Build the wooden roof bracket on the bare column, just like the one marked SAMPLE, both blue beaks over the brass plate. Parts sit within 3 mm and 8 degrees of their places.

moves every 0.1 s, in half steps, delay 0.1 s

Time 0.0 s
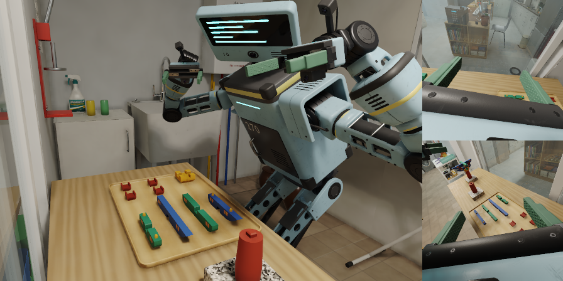C515 R476514496499533406400504503110e455555592 L525499377413525457458510590110e624542391

hold
R500498500 L500502500
R500490500e500490500 Le503498503
R502482499e503482501 Le507494506
R503476501e503476503 Le510492509
R501470502e503472503 Le513492510
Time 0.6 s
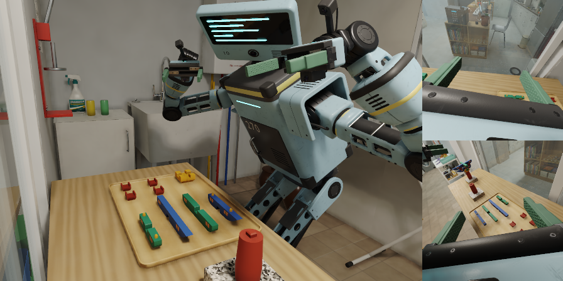C515 R476511496499533406400504503110e455551592 L525499377413525457458510590110e626541392

R500466500e505466502 L500504500e514490512
R500462500e505462502 Le514488513
R500462500e506462504 L500502500e514488513
R500466500e506464504 Le513488514
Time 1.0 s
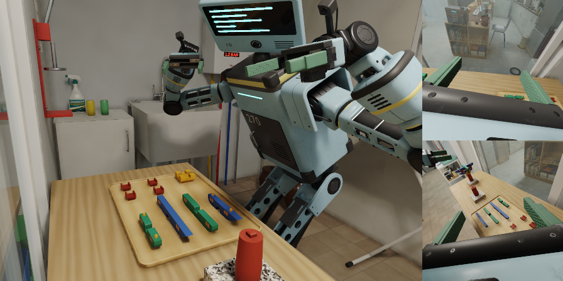C515 R476503496499533406400504503110e456543593 L525499377413525457458510590110e629539395

R500468500e506468504 L500500500e512488512
R500474500e504472505 L500500500e511488511
R499480498e504480505 L501498502e508490509
R497488499e503488503 Le505494507
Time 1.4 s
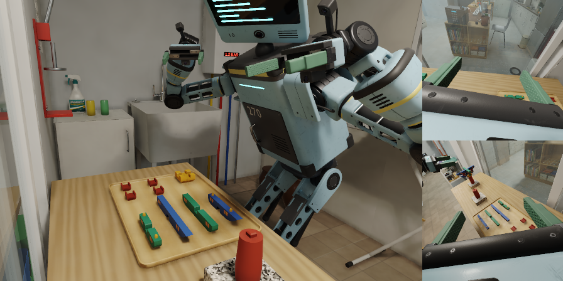C515 R476497496499533406400504503110e457536593 L525499377413525457458510590110e631536398

hold
hold
hold
hold
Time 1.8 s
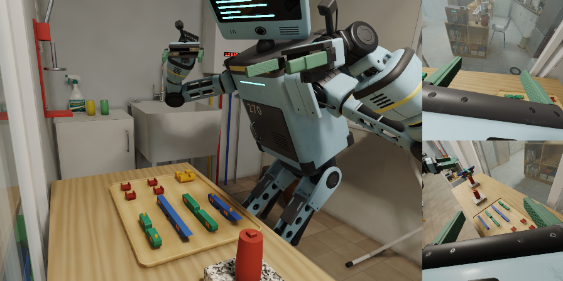C515 R476496496499533406400505503110e457536594 L525499377413525457458510590110e631536398

R500500500
hold
B498496495
B495489486
B491482476
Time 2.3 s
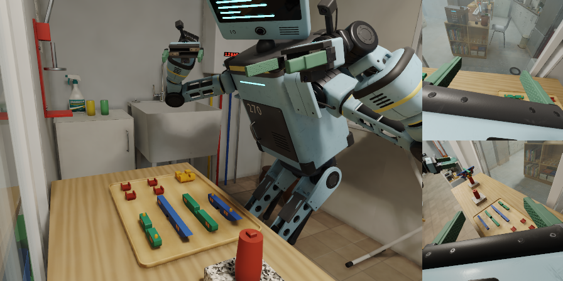C515 R476496497498534406400504504110e458536598 L524499378413525458459509591110e629536399

B487476468
B485472462
B483469458
B483468457
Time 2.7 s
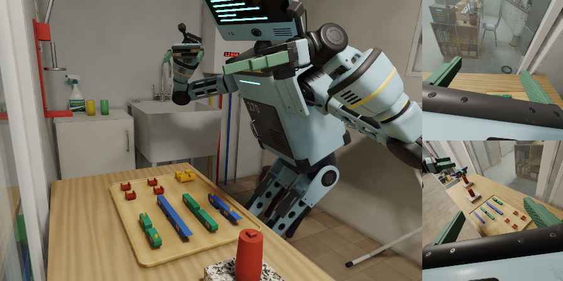C515 R474496521488533406401504514110e468536625 L509499398409525467468510594110e615536408

B484470459
B486473463
B488478470
L500502496 B491484478
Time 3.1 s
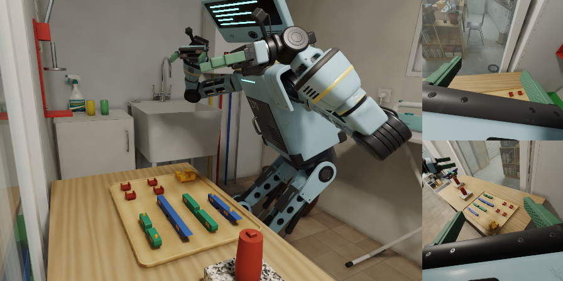C515 R475496549477533409404504526110e481536650 L495499422406525478480510597110e602536418

B495490487
hold
hold
R498500496
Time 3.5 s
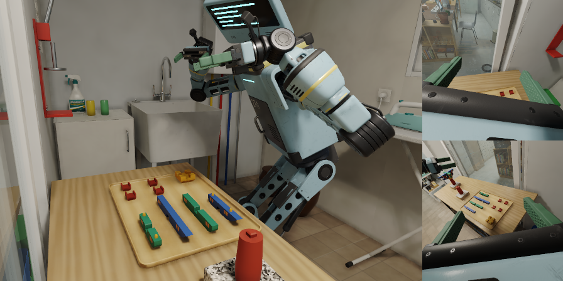C515 R476496556474533409405504529110e484536655 L492499429405525481483510598110e600536420

hold
hold
hold
hold
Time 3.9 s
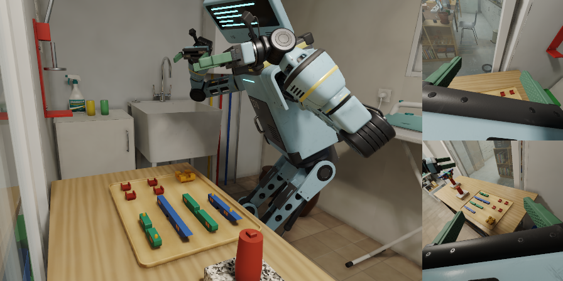C515 R476496556474533409404504529110e484536655 L492499428405525481483510598110e600536420

hold
hold
L489510505504506500500
L476524510511514500492
L461540515517524499500
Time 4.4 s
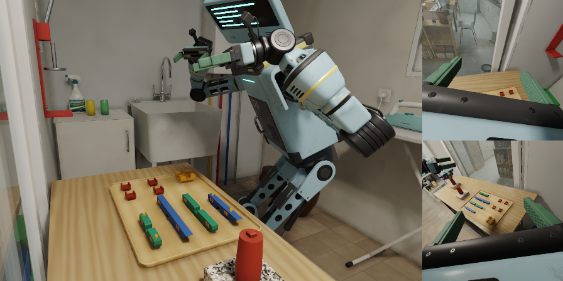C515 R476496556474533409404504529110e484536655 L490500429404525485486507599109e600536421

L447554525522532500483
L442568531526536500500
L441576540530538498486
L442580547534536498500
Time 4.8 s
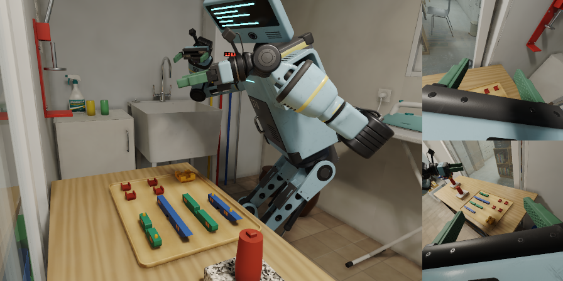C515 R476496555474533409404504529110e484536655 L478513435405527513511489599079e598536420

L446580551536532498500
L455576552535526496500
L460570554536522493500e464484487
L466562554535518490500e458482488
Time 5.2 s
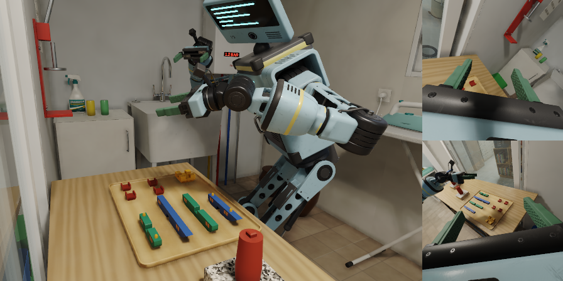C515 R476496555474533409405504529110e484536655 L467530446411522541531463587075e591533417

L472552547529512487500e459488491
L476548545526510485500
L477544547524508479500
L478540544521506474500e454512500
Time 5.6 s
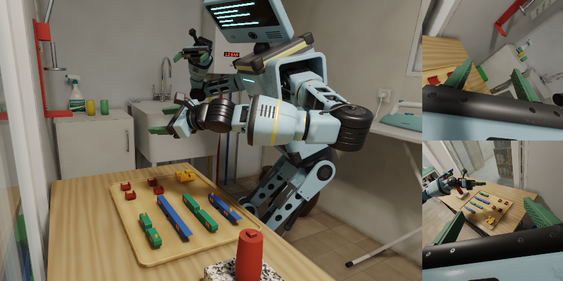C515 R476496555474533409405504529110e484536655 L461542456418520553533441574075e581531416

L477536543518506471500e454524504
L477538543512504462500e448520505
L480534539505502455500e441510505
L486534532492498451500e441504505
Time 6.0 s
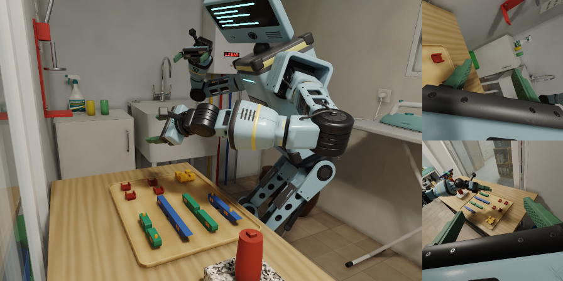C515 R476496555474533409404504529110e484536655 L456550465427534559518426565075e570536417

L492532527484496452500e438498507
L504534524479496455500
L514538522474494459500
L523546523469490463500
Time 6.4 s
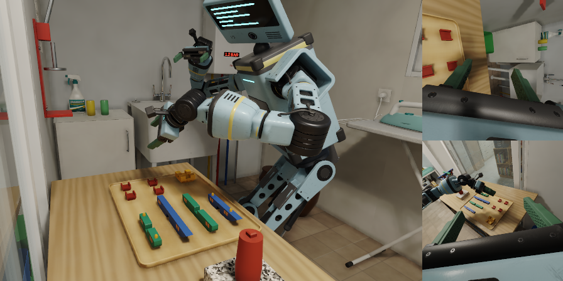C515 R476496555474533409405504529110e484536655 L455558471442564550491434574075e557536419

L532552523466488467500
L542560528461488471500
L551566528459486474500
L558570530460484478500
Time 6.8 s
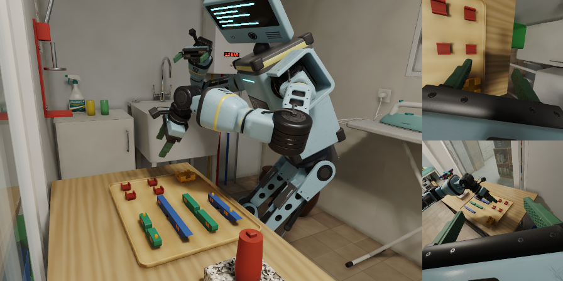C515 R476496555474533409404504529110e484536655 L463571477457587524470461587075e548538422

L561570531461482484500
L557562528465484489500e465526526
L550552525473486492500e469522524
L536540517480490493500
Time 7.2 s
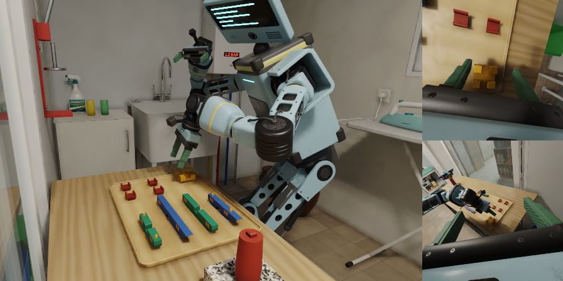C515 R476496556474533409404504529110e484536655 L476585483466594494456490589075e541544427

L527528512485494496500
L516516506492496497500
L505508502
hold
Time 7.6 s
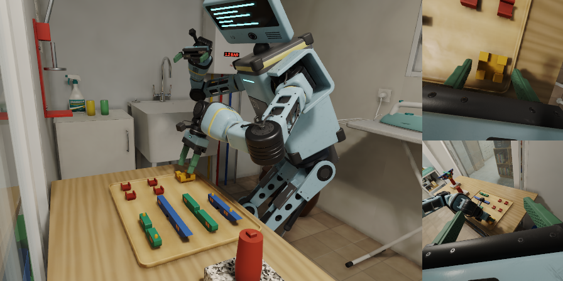C515 R476496556474533409404504529110e484536655 L481590485469594483452500587075e539547430

hold
hold
L500512500498500501500
L499524498
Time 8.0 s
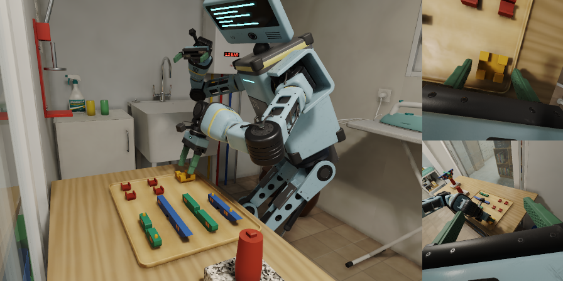C515 R476496556474533409404504529110e484536655 L481591485469594483452500587075e539548430

L497528499
L499526498
L500524500
L500518500499500498500
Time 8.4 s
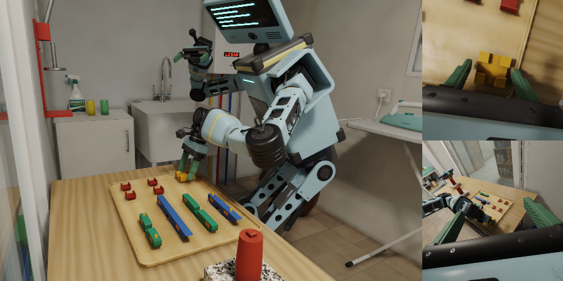C515 R476496555474533409404504529110e484536655 L480597485469594483452500587075e541550431

L500510500
hold
hold
L500500500500500500460
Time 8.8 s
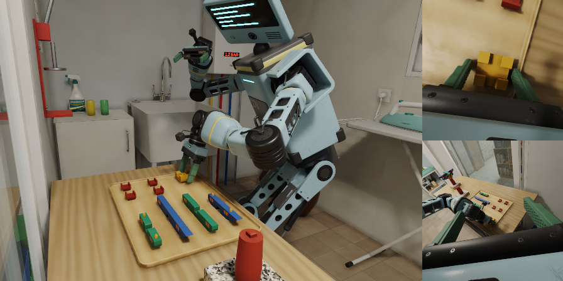C515 R476496555474533409404504529110e484536655 L480599485470594482452501587075e541550431

L500500500500500500460
L500500500500500500460
L500500500500500500460
L500500500500500500490
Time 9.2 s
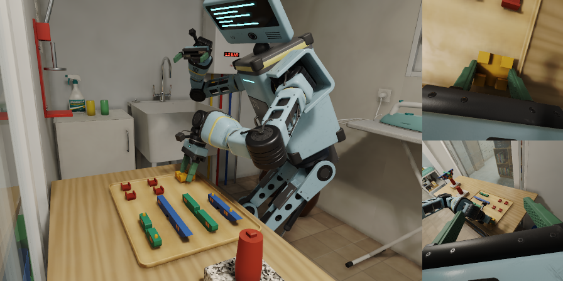C515 R476496555474533409404504529110e484536655 L480599485470594482452501587056e541550431

L500500500500500500490
L500500500500500500490
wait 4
L500482500
L502460495
L510442472
L521434448
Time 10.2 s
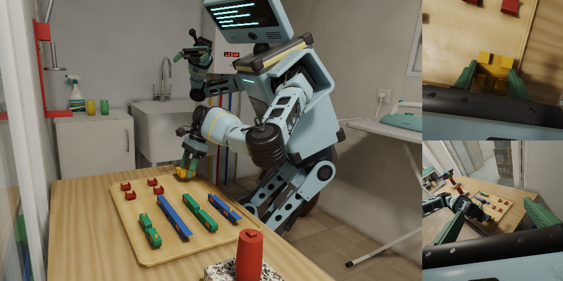C515 R476496556474533409404504529110e484536655 L481591482470594483452501587056e541547429

L533436425
L540442409
L540452400e600410444
L541458398e609408456
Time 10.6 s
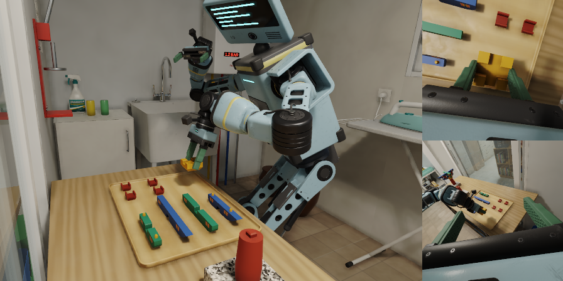C515 R476496555474533409404504529110e484536655 L489578463470594483452501588056e559531417

L544462394500502500500
L546468393
L543470392
L543472392
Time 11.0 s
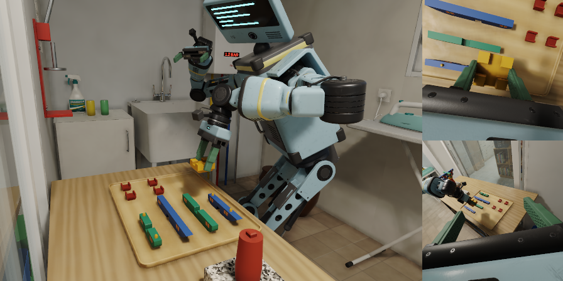C515 R476496555474533409404504529110e484536655 L499570440470594483452500588056e583510413

L545474392e585426520
L545476392
L545478392
L547480391
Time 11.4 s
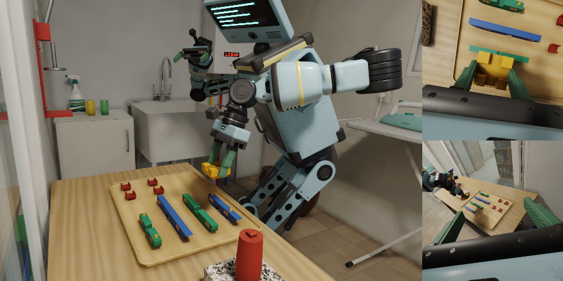C515 R476496556474533409404504529110e484536655 L509565416469594484452500588056e600495418

L546482389
L544484390e529484516
L544486390e522498510
L547488391e516502506
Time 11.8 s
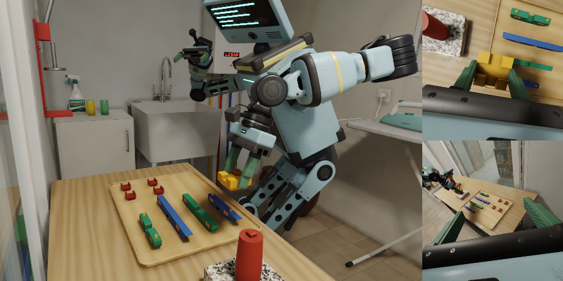C515 R476496556474533409404504529110e484536655 L520561392469594484452499588056e608491422

L545492392e507506501
L543496397e498516494
L537502413
L530508428
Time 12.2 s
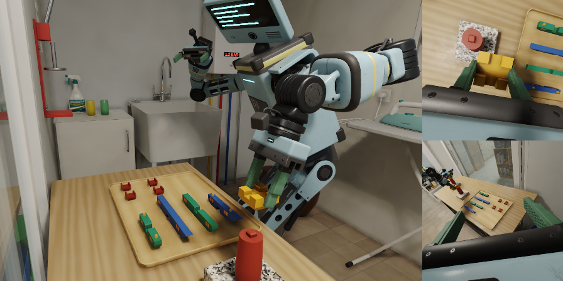C515 R476496555474533409404504529110e484536655 L529560370469594484452499588056e608494422

L519512453497500499500
L511512474
L506508489
L502504495
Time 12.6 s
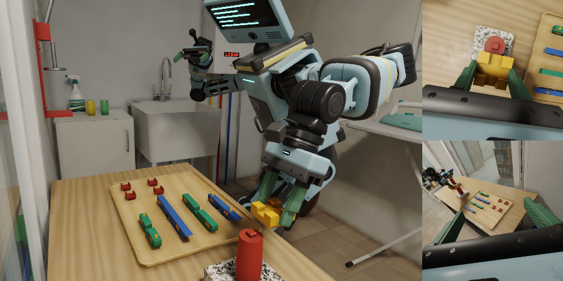C515 R476496555474533409404504529110e484536655 L532563362469594483452500588056e606496420

hold
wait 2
L498500501
L495500498
L490500496
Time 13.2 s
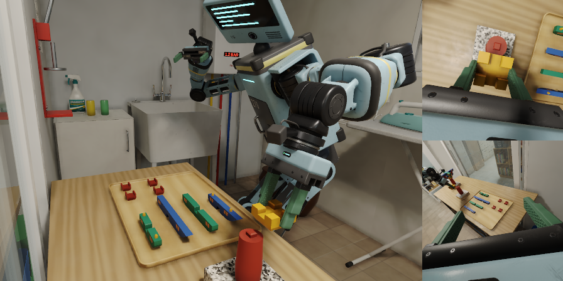C515 R476496556474533409404504529110e484536655 L532563362469594483452500588056e605496420

L490500496
L491500495
L491500495
L490500496502498499500
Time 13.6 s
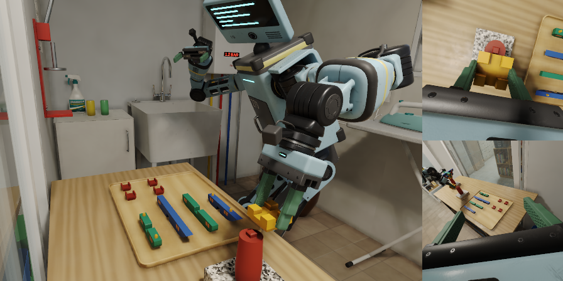C515 R476496555474533409404504529110e484536655 L530563361469594483452500588056e604497419

L490500496
L491500495
L491500495
L490502496
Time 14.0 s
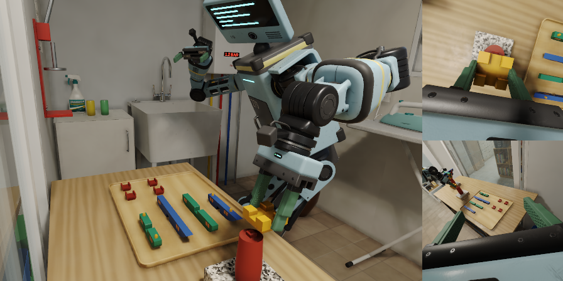C515 R476496555474533409404504529110e484536655 L528563360470594484452499587056e601498418

L490502496
L491500495
L491500495
L490500496
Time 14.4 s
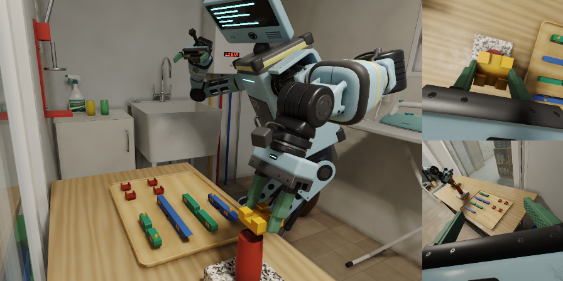C515 R476496555474533409404504529110e484536655 L526563359470594484452499587056e599500417

L490500496
L491502495
L491502495
L491504495
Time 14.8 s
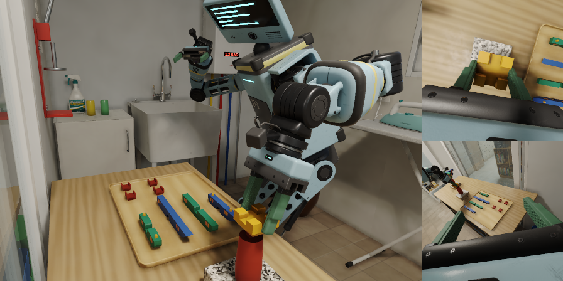C515 R476496555474533409404504529110e484536655 L523564358470594484452499588056e597501417

L494506496
L497508499
L500510500
L500510500
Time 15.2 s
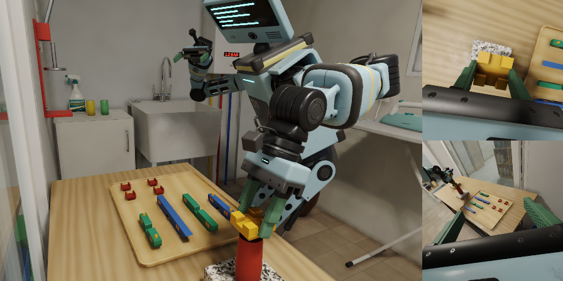C515 R476496555474533409404504529110e484536655 L522565357470594484452499587056e596502416

L500510500
L500508500
hold
hold
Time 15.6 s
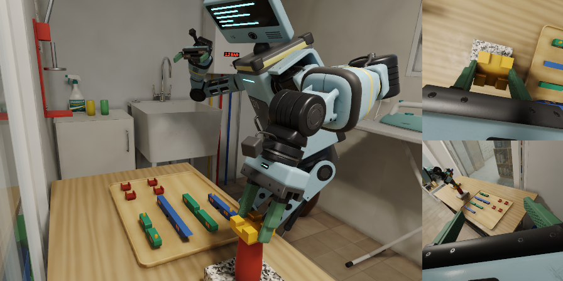C515 R476496556474533409404504529110e484536655 L522567357469594484452499587056e596502416

L501502502502500499519
hold
hold
hold
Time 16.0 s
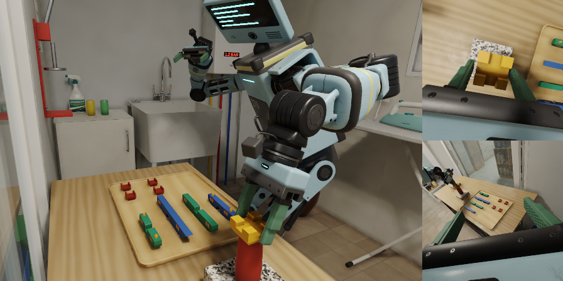C515 R476496555474533409404504529110e484536655 L522567357470594484452499587075e596502416

L500488500
L499470498
L488452507499504498496
L469442524502510495500
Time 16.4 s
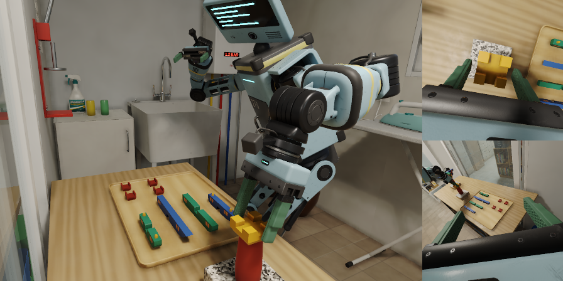C515 R476496555474533409404504529110e484536655 L522562357470594484452499588074e596501416

L453454537504522490489
L448480542506536484500
L446502542507544480488
L448512542506546478500
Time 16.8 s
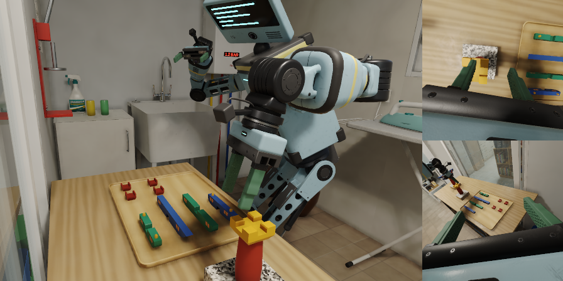C515 R476496556474533409405504529110e484536655 L512555366476597493471500596053e585508414

L450518541504546479490
L452520540501546478500
L454524539498546479500
L455528537496546480500e431522506
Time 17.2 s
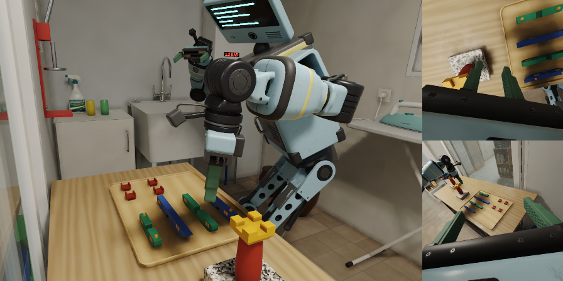C515 R476496555474533409405504529110e484536655 L501559375492600501507499600037e568518414

L456530534495544478500
L456530534493544479500
L458534533491546480500
L456536530490546481500
